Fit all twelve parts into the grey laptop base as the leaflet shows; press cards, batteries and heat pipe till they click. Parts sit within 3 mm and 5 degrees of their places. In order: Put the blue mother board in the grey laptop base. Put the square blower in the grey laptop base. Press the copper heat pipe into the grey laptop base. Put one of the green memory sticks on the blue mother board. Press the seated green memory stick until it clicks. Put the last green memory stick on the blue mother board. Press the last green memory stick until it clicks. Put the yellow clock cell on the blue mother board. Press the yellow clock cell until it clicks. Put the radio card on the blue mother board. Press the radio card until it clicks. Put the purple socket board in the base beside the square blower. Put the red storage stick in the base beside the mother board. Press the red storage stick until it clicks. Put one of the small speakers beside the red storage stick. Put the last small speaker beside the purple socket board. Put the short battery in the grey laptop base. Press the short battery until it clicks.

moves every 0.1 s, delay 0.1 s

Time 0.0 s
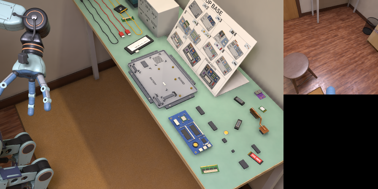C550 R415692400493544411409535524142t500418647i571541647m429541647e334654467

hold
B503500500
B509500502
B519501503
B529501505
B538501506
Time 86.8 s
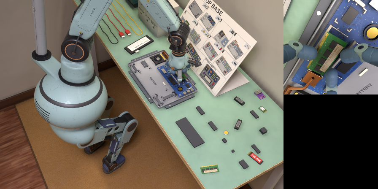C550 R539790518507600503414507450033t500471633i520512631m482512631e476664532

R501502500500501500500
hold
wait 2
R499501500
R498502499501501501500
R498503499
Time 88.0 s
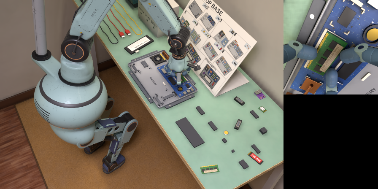C550 R539793518506600504412507453033t500471633i520512631m482512631e478666531

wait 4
Rt500504498i501498500m499498500
Rt500501500i500499500m500499500
Rt500498503i502501500m498501500
Rt500497504i503502500m497502500
hold
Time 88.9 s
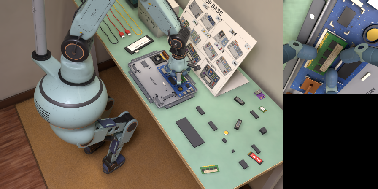C550 R539793518506600504412507453034t500470634i520512631m482512631e478666531

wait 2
Rt500497501
hold
Rt500497499
Rt500498498
Rt500498498
Rt500498500
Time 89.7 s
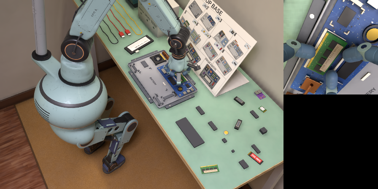C550 R539793518506600504412507453039t500468634i523514631m479514631e478666531

Rt500502500
Rt500504498
Rt500504498m499500500
hold
Rt500501500i501500500
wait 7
Rt500501499
hold
hold
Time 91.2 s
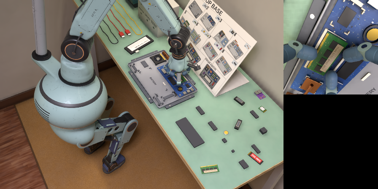C550 R539793518506600504412507453038t500471632i523514631m479514631e478666531

Rt500501500
Ri500500501
Rt500501500
Rm500500501
hold
hold
